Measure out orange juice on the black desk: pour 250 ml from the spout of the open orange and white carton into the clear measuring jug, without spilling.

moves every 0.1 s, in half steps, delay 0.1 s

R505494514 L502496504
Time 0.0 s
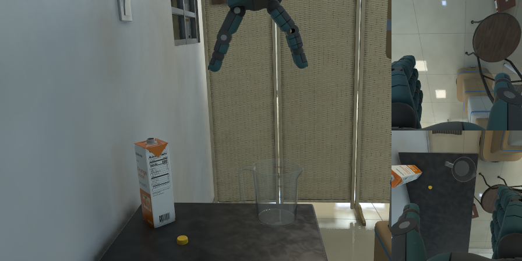C514 R534514458500600500598500481156t500404681i543593684m514593684r486593684l457593684e547434541 L721557355501600500402501518157t500597680i543407683m514407683r486407683l457407683e745509433

R503494516500502498500t500506500i500494500m500494500r500494500l500494500
R500496518499504494500t500511500i500489500m500489500r500489500l500489500e500502500 L504498502
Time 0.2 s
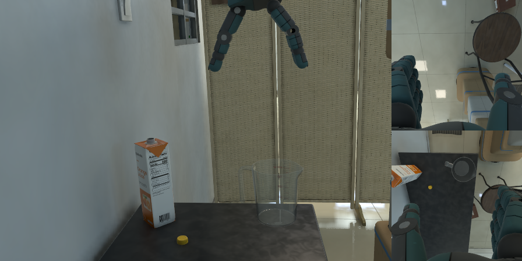C514 R533514459501600500598499480156t500406681i543590684m514590684r486590684l457590684e546436541 L721557355501600500402501518157t500597680i543407683m514407683r486407683l457407683e745509433

R500500520497510486500t500511500i500489500m500489500r500489500l500489500e502496498
R498500522496516478500t500510499i500489500m500489500r500489500l500489500e500508502
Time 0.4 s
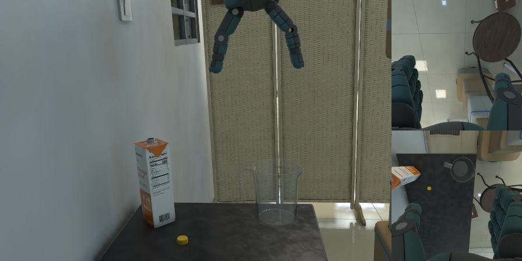C514 R533515459508600499597492476143t500414681i543582684m514582684r486582684l457582684e547434541 L721558355501600500402501519157t500597680i543407683m514407683r486407683l457407683e745509433

R496504526495524467500t500509499i500490500m500490500r500490500l500490500e496518506
R492506527492530457500t500508499i500496499m500496499r500496499l500496499e491534513
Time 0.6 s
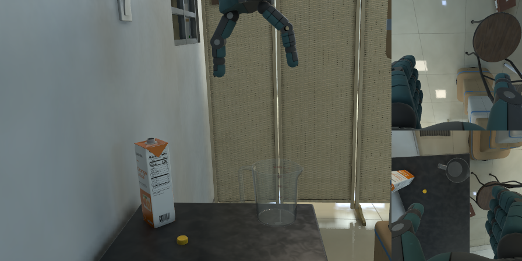C514 R532516461522598495592478467132t500418681i543576684m514576684r486576684l457576684e546435541 L721558355501600500402501518157t500597680i543407683m514407683r486407683l457407683e745509433

R490510527486536449500t500503499i500497499m500497499r500497499l500497499
R490514527480540446500t500503500i500498500m500498500r500498500l500498500
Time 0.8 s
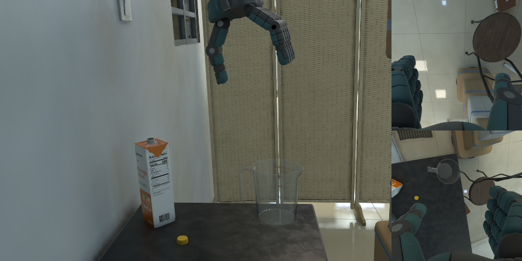C514 R530517461535593488583463459129t500421681i543576683m514576683r486576683l457576683e545440543 L721558355501600500402501518157t500597680i543407683m514407683r486407683l457407683e745509433

R489520529475542446500t500504500
R487522529471544445500t500502500 L504496502
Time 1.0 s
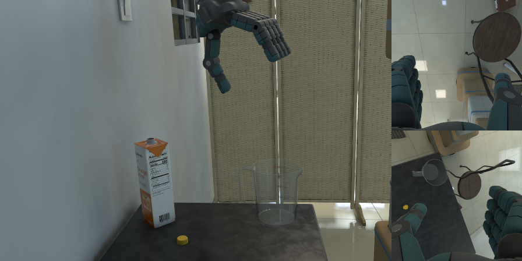C514 R527520464554578468561438451126t500422681i543574684m514574684r486574684l457574684e545443546 L721557355501600500402501518157t500597680i543407683m514407683r486407683l457407683e745509433

R487526531470546447500t500504500i500498500m500498500r500498500l500498500
R487532533470548449500t500500499i500501500m500501500r500501500l500501500
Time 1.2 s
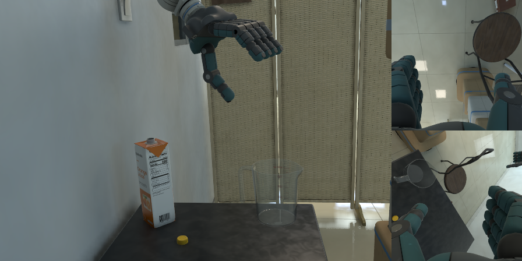C514 R526523466560566455544426450124t500423681i543574684m514574684r486574684l457574684e544452551 L721557355501600500402501518157t500597680i543407683m514407683r486407683l457407683e745509433

R487536537468550451500t500499500i500500499m500500499r500500499l500500499
R487540539468550453500t500499500i500501500m500501500r500501500l500501500
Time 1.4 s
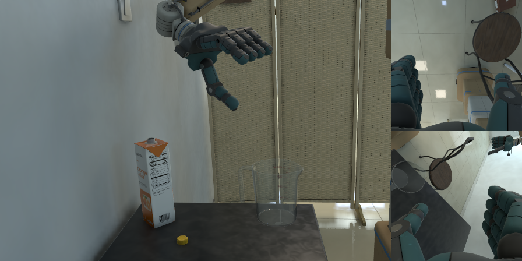C514 R524527469560548436519414453124t500424680i543574684m514574684r486574684l457574684e545462558 L721557355501600500402501518157t500597680i543407683m514407683r486407683l457407683e745509433

R486540543468550455500
R486538543470552455500
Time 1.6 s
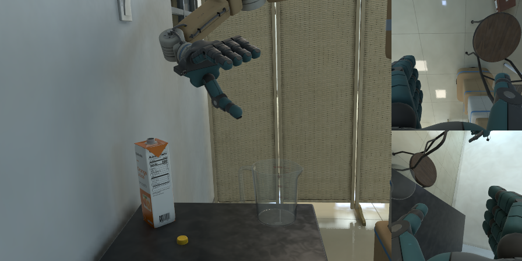C514 R521532473553528420495407463125t500423680i543574683m514574683r486574683l457574683e549472565 L721557355501600500402501518157t500597680i543407683m514407683r486407683l457407683e745509433

R482538543472554455500
R480536542472556457500
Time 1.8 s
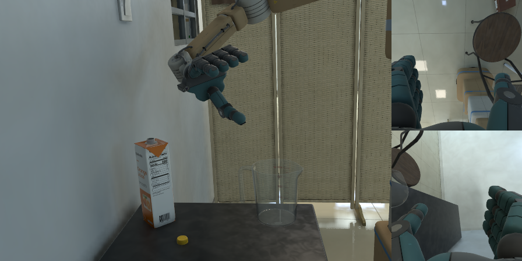C514 R519536478539511409472407477125t500423680i543574684m514574684r486574684l457574684e553482572 L721557355501600500402501518157t500597680i543407683m514407683r486407683l457407683e745509433

R476534542472556457500
R470532542472556457500
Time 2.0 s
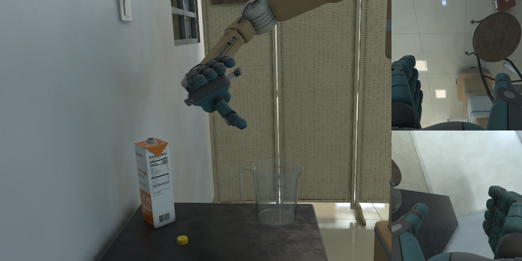C514 R514541483514492401450414500125t500423680i543574684m514574684r486574684l457574684e559490579 L721557355501600500402501518157t500597680i543407683m514407683r486407683l457407683e745509433

R465534539474556456500
R459536539474554456500
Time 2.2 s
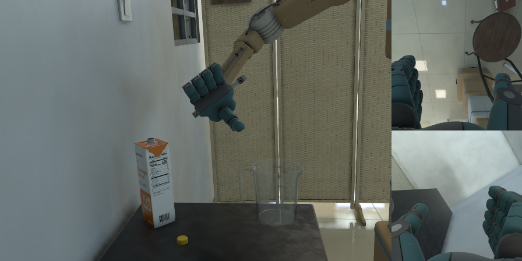C514 R511544486496483401440422515125t500423680i543574684m514574684r486574684l457574684e566498583 L721557355501600500402501518157t500597680i543407683m514407683r486407683l457407683e745509433

R454540540476554454500
R452544540478554452500
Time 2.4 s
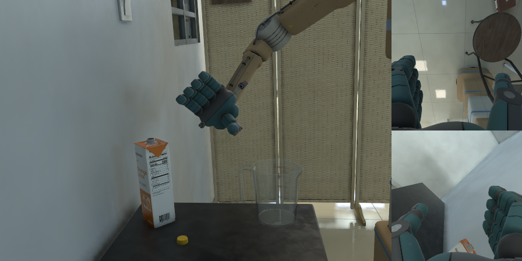C514 R505549491473477407432436536125t500423680i543574684m514574684r486574684l457574684e572504585 L721557355501600500402501518157t500597680i543407683m514407683r486407683l457407683e744509433

R453552538478552450500
R453562536479550446500
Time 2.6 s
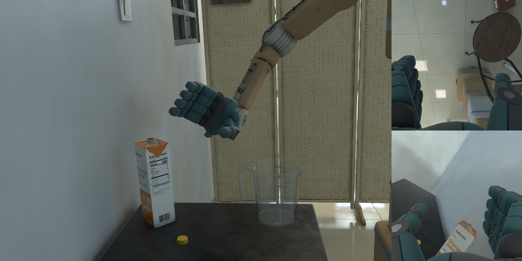C514 R499555496451477416430453554125t500423680i543574684m514574684r486574684l457574684e577510586 L721557355501600500402501518157t500597680i543407683m514407683r486407683l457407683e744509433

R459566529480544446500
R468566519482538450500
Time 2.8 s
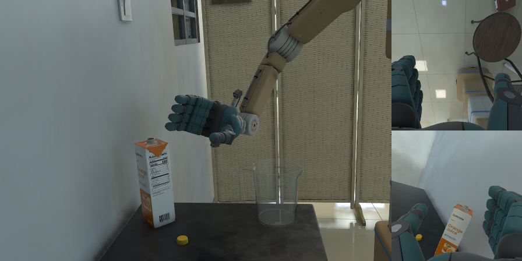C514 R494563499433483428433473569125t500423680i543574684m514574684r486574684l457574684e581514586 L721557355501600500402501518157t500597680i543407683m514407683r486407683l457407683e744509433

R477560512486530457500
R486548505489522465500
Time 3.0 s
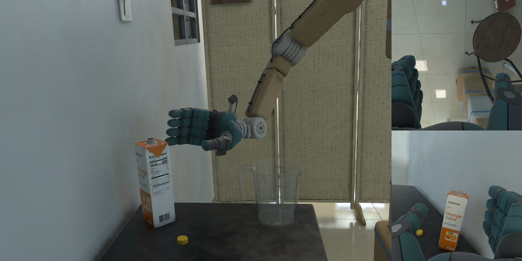C514 R490572501421493439440491579125t500423680i543574684m514574684r486574684l457574684e583517584 L721557355501600500402501519157t500597680i543407683m514407683r486407683l457407683e744509433

R492532501492514475500
R496520500495508484500
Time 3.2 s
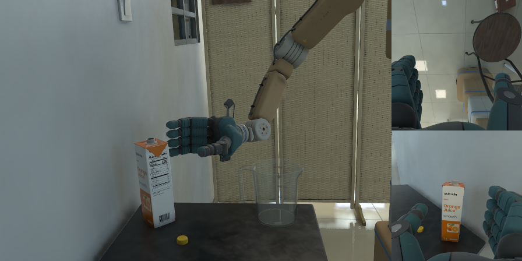C514 R490576501418497443443499582125t500423680i543574684m514574684r486574684l457574684e584519583 L721557355501600500402501519157t500597680i543407683m514407683r486407683l457407683e744509433

R498508500499504490500
hold
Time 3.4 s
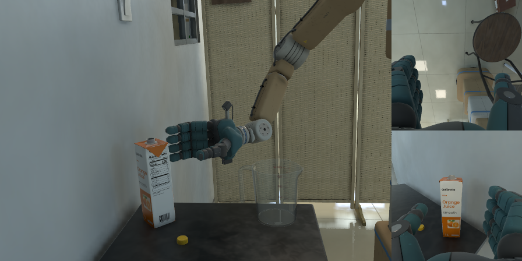C514 R489577501417500444444501583125t500423680i543574684m514574684r486574684l457574684e584519583 L721557355501600500402501519157t500597680i543407683m514407683r486407683l457407683e744509433

hold
hold
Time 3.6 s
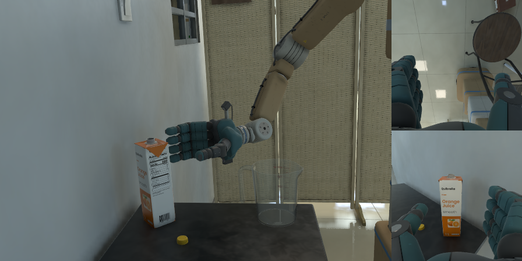C514 R489577501417500444444500583125t500423680i543574684m514574684r486574684l457574684e584519583 L721557355501600500402501518157t500597680i543407683m514407683r486407683l457407683e744509433

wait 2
R504492502
hold
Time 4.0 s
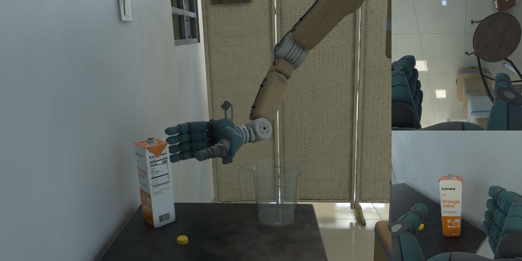C514 R489577501417500444444500583125t500423680i543574684m514574684r486574684l457574684e584518583 L721557355501600500402501518157t500597680i543407683m514407683r486407683l457407683e744509433

hold
hold
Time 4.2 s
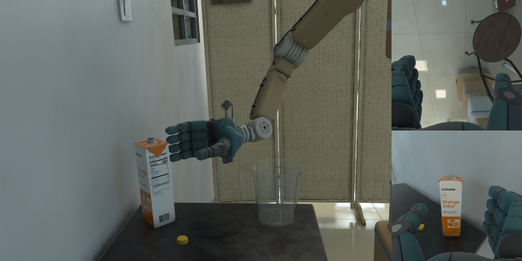C514 R489576501417500444444500583125t500423680i543574684m514574684r486574684l457574684e584518584 L721557355501600500402501518157t500597680i543407683m514407683r486407683l457407683e744509433

R502498502 L502500502
R502508502e499516494 L502510502e496508498
R502524502e498532496 L502526504e496526498
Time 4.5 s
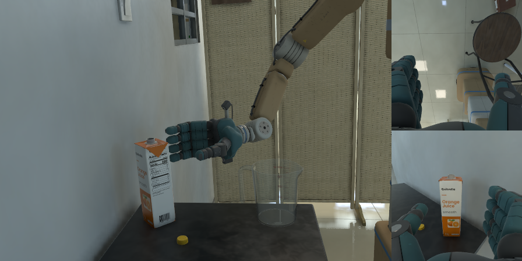C514 R489579501417500444444500583125t500423680i543574684m514574684r486574684l457574684e584519583 L721559355501600500402501519157t500597680i543407683m514407683r486407683l457407683e744510433

R502540502e501546494 L502542504e496538498
R502546502e501552490 L502548502e496540498
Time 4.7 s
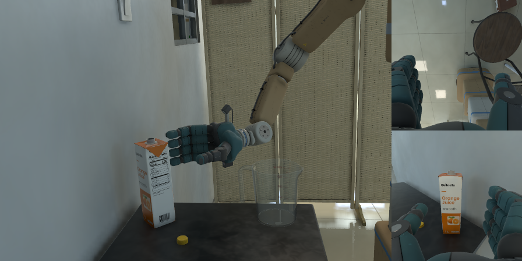C514 R489584501417500444444500583125t500423680i543574684m514574684r486574684l457574684e584524583 L721565355501600500402501518157t500597680i543407683m514407683r486407683l457407683e744514433

R502544500e501550490 L504546502e496538498
R502536500e499544494 L504538502e496536496
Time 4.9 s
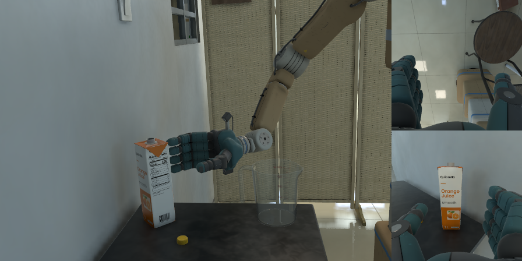C514 R489588501417500444444500583125t500423680i543574684m514574684r486574684l457574684e584529582 L721569355501600500402501519157t500597680i543407683m514407683r486407683l457407683e744519433

R502522502e494532503 L504522502e497532494
hold
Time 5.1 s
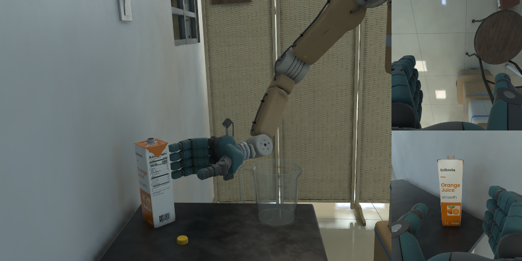C514 R489591501417500444444500583125t500423680i543574684m514574684r486574684l457574684e584533583 L721573355501600500402501519157t500597680i543407683m514407683r486407683l457407683e744524433

L502496502
hold
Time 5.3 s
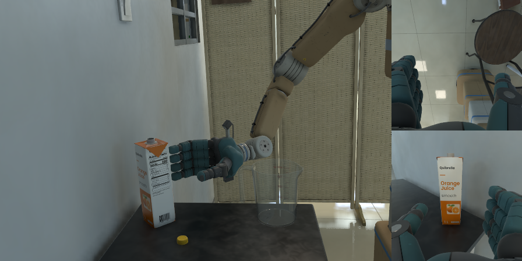C514 R489591501417500444444500583125t500423680i543574684m514574684r486574684l457574684e583533584 L721572355501600500402501518157t500597680i543407683m514407683r486407683l457407683e745524433

hold
hold
